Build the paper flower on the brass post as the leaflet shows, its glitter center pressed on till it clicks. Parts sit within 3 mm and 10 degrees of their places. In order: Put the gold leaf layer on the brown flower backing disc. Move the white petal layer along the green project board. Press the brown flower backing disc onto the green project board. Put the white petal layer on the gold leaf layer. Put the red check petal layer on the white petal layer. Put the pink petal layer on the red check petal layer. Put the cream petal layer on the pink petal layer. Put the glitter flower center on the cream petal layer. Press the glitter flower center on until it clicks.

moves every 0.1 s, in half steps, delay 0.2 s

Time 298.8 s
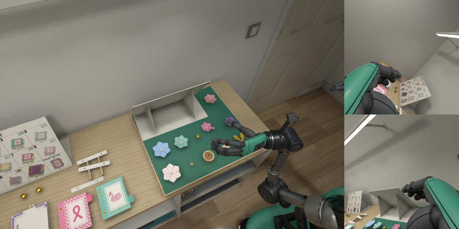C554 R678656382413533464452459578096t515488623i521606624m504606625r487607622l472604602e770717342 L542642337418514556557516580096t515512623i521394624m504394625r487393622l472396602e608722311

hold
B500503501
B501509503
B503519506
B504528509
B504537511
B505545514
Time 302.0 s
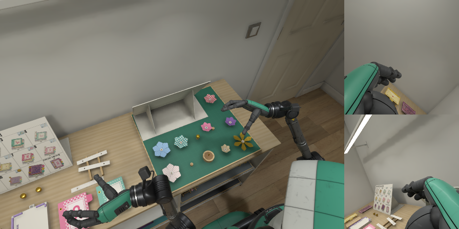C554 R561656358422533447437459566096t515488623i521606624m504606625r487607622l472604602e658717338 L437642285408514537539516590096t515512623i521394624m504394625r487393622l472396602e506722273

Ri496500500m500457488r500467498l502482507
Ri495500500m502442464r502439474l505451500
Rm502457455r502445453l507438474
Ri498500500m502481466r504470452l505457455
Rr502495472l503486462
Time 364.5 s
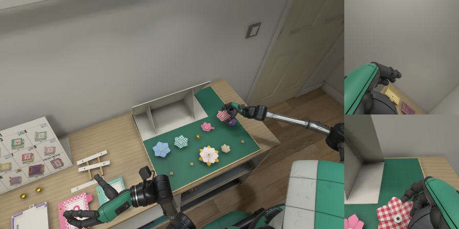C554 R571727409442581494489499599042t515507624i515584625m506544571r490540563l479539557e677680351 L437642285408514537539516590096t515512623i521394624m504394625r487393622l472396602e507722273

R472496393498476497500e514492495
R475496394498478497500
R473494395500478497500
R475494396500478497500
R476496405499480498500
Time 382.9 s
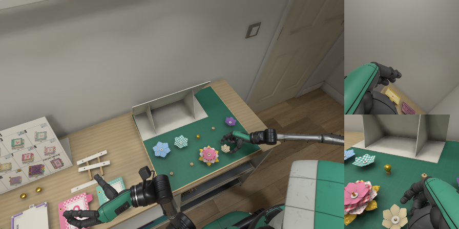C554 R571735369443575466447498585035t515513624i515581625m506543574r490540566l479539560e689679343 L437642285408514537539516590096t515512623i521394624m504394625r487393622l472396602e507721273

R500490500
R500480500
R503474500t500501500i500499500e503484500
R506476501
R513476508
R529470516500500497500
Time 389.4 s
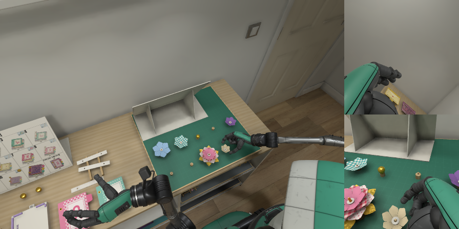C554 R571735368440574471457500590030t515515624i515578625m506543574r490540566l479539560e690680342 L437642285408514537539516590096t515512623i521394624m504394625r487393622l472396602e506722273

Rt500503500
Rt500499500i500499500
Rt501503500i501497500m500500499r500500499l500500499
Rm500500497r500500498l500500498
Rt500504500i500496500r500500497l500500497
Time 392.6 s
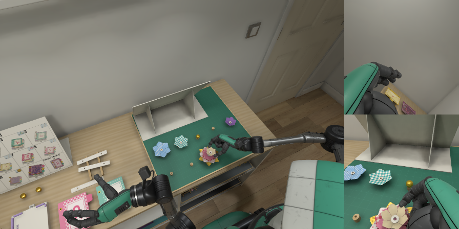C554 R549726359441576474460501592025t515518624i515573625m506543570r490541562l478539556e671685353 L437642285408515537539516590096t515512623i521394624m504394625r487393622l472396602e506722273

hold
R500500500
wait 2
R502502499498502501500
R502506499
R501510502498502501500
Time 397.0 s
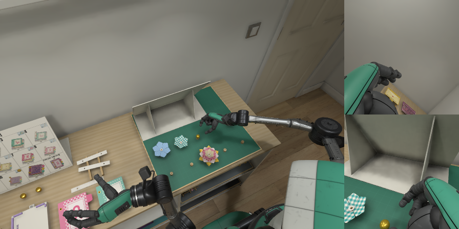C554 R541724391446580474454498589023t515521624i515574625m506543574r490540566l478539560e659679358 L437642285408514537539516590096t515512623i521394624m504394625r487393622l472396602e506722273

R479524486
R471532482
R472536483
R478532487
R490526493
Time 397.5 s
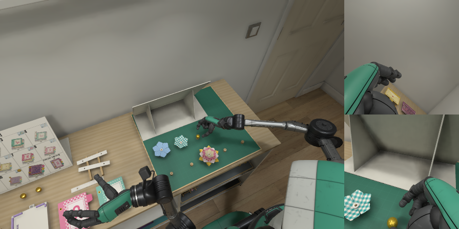C554 R536731388446580474454498589023t515521624i515574625m506543574r490540566l478539560e654683358 L437642285408515537539516590096t515512623i521394624m504394625r487393622l472396602e506722273

R496520495t500503500i500498500
R500514500t500508500i500492500
R500508500t500512500i500488500
R500504500t500505500i500493500
Rt500505499i500495499m500500499r500500498l501500499
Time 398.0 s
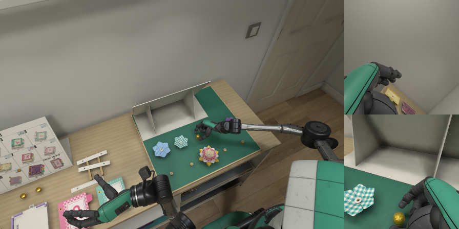C554 R535736387446580474454498589013t515528624i515567626m506543574r490540566l478539560e653685358 L437642285408514537539516590096t515512623i521394624m504394625r487393622l472396602e506722273

Rt501507498i501494498m500500497r500500497l501500497
Rt500505499i500496499
Rt500503499i500497499m500500497r500500497l500500497
Rm500500497r500500497
Rm500500497r500501498l500501498
hold
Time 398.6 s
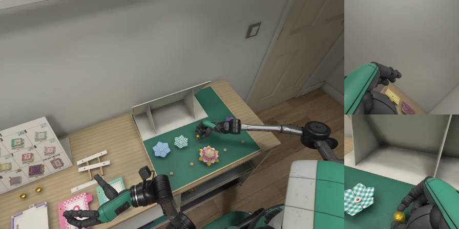C554 R535736387446580474454498589008t515531624i515563625m507544571r490540563l479539557e653685358 L437642285408514537539516590096t515512623i521394624m504394625r487393622l472396602e506722273

R500498500
R500490500m500500499r500501499
R502482499t500504499l500500499
R503478498
R507478492
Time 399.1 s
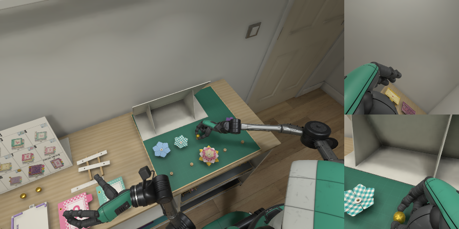C554 R535734387446580474454498589008t515530624i515563625m507544568r490541561l479540555e653685358 L437642285408514537539516590096t515512623i521394624m504394625r487393622l472396602e506722273

R520472477500502500500m500500499r500500499
R536468461500504500500i501496499
R553468440500506500500
R567474427501506502500t501505499l500500499
R573482420501504502500t501506499i501495499m500501499r500501499
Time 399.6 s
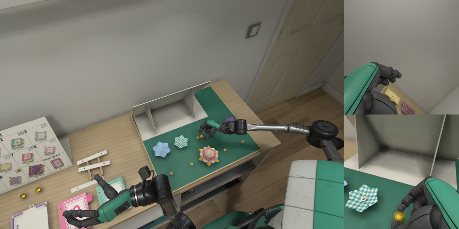C554 R541727379445580475457498590008t515531624i516563625m507544567r490541560l478540554e662683357 L437642285408514537539516590096t515512623i521394624m504394625r487393622l472396602e506722273

R568488424500504500500m500501498r499501498l500501499
R551490441
R533494460497502500500i500494499l501501499
R516498481
R505500494
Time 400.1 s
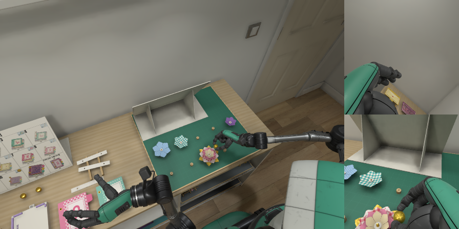C554 R556723363444580478460498592008t515531624i516564625m507545565r490542558l478541553e677682350 L437642285408514537539516590096t515512623i521394624m504394625r487393622l472396602e506722273

hold
hold
R491500494
R480502490e478500511
R464504485
R453504480t500506499i501493498m500500499
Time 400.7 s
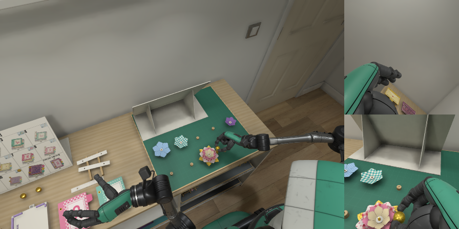C554 R556724361444580477460498592008t515531624i515563625m507545565r490542558l479541552e676682351 L437642285408514537539516590096t515512623i521394624m504394625r487393622l472396602e506722273

R457508480
R472510486
R487512492
R496514498
R500512500
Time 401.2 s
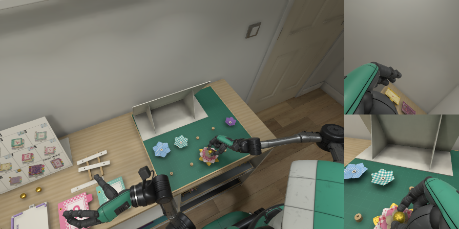C554 R546726357444580477460498592008t515531624i515563625m507545564r490542558l479541552e667686354 L437642285408515537539516590096t515512623i521394624m504394625r487393622l472396602e506722273

R500506500
R500502500
Rt501507498
hold
hold
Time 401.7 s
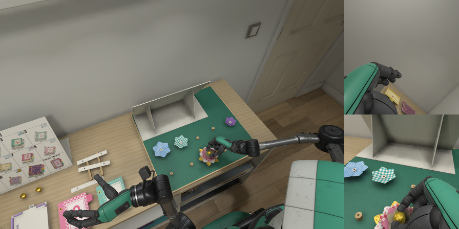C554 R546728357444580477460498592008t515531624i515563625m507545564r490542558l479541552e667686354 L437642285408514537539516590096t515512623i521394624m504394625r487393622l472396602e506722273

Rt500503499i500497499
Rt500499500i500499500
Rt500499500i500501500
Rt500498500i500502500
Rt500498500i500502500
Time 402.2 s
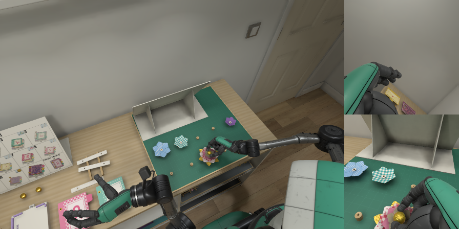C554 R546728357444580477460498592010t515530624i515564625m507545564r490542558l479541552e667686354 L437642285408514537539516590096t515512623i521394624m504394625r487393622l472396602e506722273

Rt500497500i500503500
Rt500497500i500502500m500499503r500500502l500499502
Rm500499506
Rt500496500i500504500m500499507r501497504l501498503
R500496500i500504500r500498504l500499503
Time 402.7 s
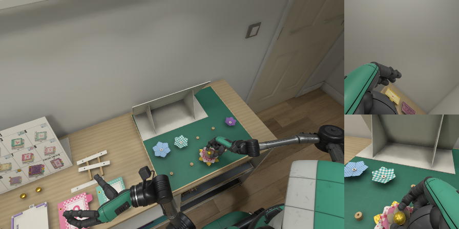C554 R546728357444580477460498592014t515526624i515567625m507543567r490542559l478541554e667686354 L437642285408514537539516590096t515512623i521394624m504394625r487393622l472396602e506722273

R500490500m499500504r500498504l500500502
R502480499r500500502l500500502
R502478499r500500502
Rm500501501r500500502l500500502
Rr500500502
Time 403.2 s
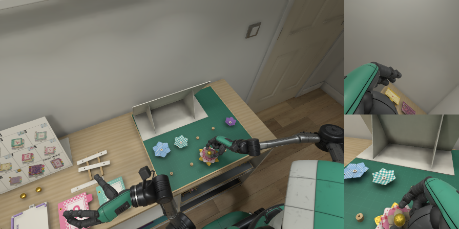C554 R546725357444580477460498592019t514523624i515571625m506543573r490540564l478540557e667685354 L437642285408514537539516590096t515512623i521394624m504394625r487393622l472396602e506722273

Rl501500501
Rm500500501
R500498500502500499500t501505500i500495500l501499501
R500494500
R500490500502500496500i500495500
R497490500504500489500t500504500i500495500
R497492500506500485500t500504500i500495500
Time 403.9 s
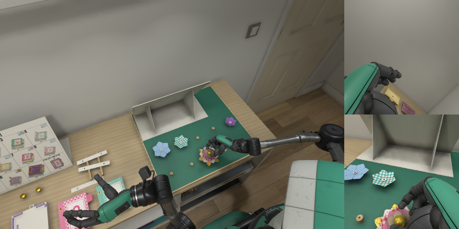C554 R546724357445580478460498592013t515527624i515567625m506543574r490540566l479539560e667684354 L437642285408514537539516590096t515512623i521394624m504394625r487393622l472396602e506722273

R497496500507500480500t500504500i500495500
R497498500508500477500t500504500i500495500
R497498500509500476500t499504500i500495500
R497500500510500477500t500504500i501495500
R499500498510500477500t500504500i501494500
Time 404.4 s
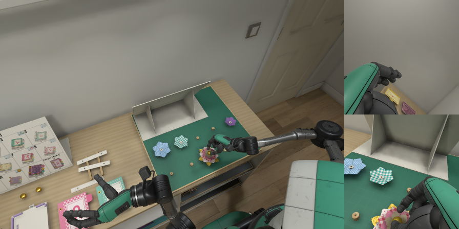C554 R546723358459589483460499592004t515532624i516560626m506544574r490540566l479539560e659681358 L437642285408514537539516590096t515512623i521394624m504394625r487393622l472396602e506722273

R499502498509502478500t500504500i501495500
R497504500507502482500t500504500i500494500
R497510500504500489500t500504500
R500514500t500504500
R500516500t500502500
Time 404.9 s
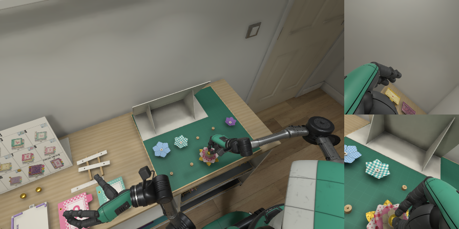C554 R546724358475596490460499592000t515538624i516552626m506544574r490540566l479539560e651679360 L437642285408514537539516590096t515512623i521394624m504394625r487393622l472396602e506722273

R500518500t501509497i502490497m500500499r500501499l500500499
R502520499499500498500t502520492i504479491m500500497r500500497l500500498
R502524499t501514495i502485495l501500497
R500520500t500508497i501492497m500500497r500500497
R500514500m500500498r500501498l500501498
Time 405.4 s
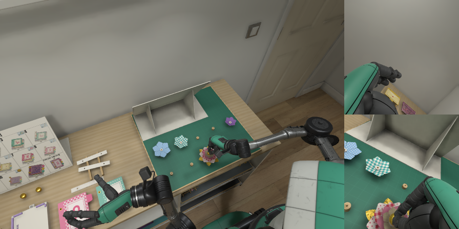C554 R546726358476597491460499592000t515540625i517551625m506544573r490540564l479539558e650679360 L437642284408514537539516590096t515512623i521394624m504394625r487393622l472396602e506722273

R500502500
R500488500l500501500
R500478497
R500476497t500507498i500497499m500500501r500500501l500500501
R502484499t501508498
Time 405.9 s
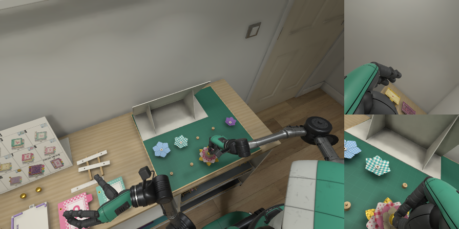C554 R546725358477597490460500592000t515539624i517549625m506544570r490541562l479540556e650678360 L437642285408515537539516590096t515512623i521394624m504394625r487393622l472396602e506722273

Rt501509498i501496499r500500501
hold
Rt501509498l501500501
Rt501513496i501490496l501500500
Rt501514495i501488495m500500499r500500499l500500499
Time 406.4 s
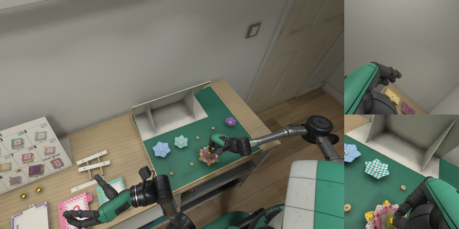C554 R546722358477597490460500592000t515540625i517550625m506544571r490541563l479540557e650677360 L437642285408514537539516590096t515512623i521394624m504394625r487393622l472396602e506722273

R500496500t501511496i502490496m500500498r500500498l500500498
R501490502t501504498i501497499m500500499r500500499l500500499
R507480502498500504500t500500499i500501500m500500503r500500502l500500502
R519468508496500511500t500491499i499510500m500500505r500500504l500500502
R534460515493500518500t500496500i499505500r500500502
R548458521488500524500t500492500i499509500r500500502l500500502
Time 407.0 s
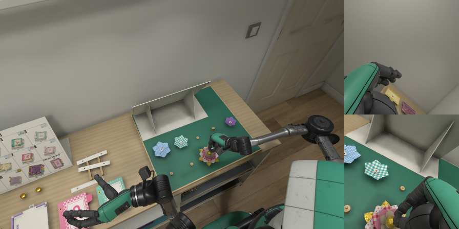C554 R547720358475596489460500592000t515540624i517553626m506544572r490540563l479540557e654676360 L437642285408514537539516590096t515512623i521394624m504394625r487393622l472396602e506722273

R559458525486500528500t500496500i499504500
R560460527486500531500t500492500i499509500
R554462525487498530500t500488500i499512500l501499501
R540472517491498522500t500485500i499516500
R526482511494500512500t501483500i500517500
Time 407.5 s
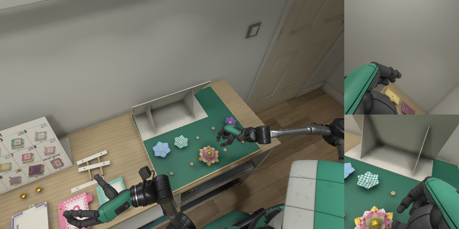C554 R560708364453586480460500592009t515530624i515564626m506544575r490540566l478540559e679675351 L437642285408514537539516590096t515512623i521394624m504394625r487393622l472396602e506722273

R511492504496500505500t500487500i500513500
R502498503
hold
R500500500
hold
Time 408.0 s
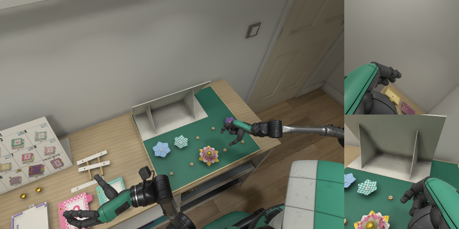C554 R564705366446581477460500592039t515510624i515584626m506544575r490540566l479539560e684674348 L437642285408514537539516590096t515512623i521394624m504394625r487393622l472396602e506722273

hold
hold
hold
hold
hold
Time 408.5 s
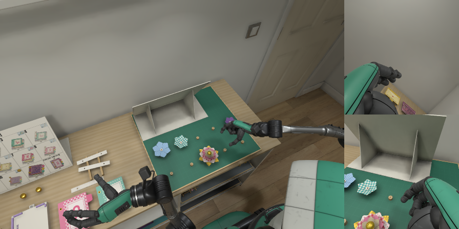C554 R564705365446581477460500592040t514509624i515584626m506544575r490540566l479539560e684674348 L437642285408514537539516590096t515512623i521394624m504394625r487393622l472396602e506722273

hold
hold
hold
hold
hold
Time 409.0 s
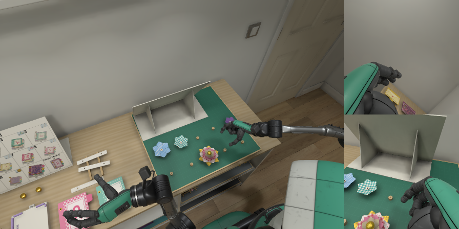C554 R564705366446581477460500592040t514509624i515584626m506544575r490540566l479539560e684674348 L437642285408514537539516590096t515512623i521394624m504394625r487393622l472396602e506722273

done
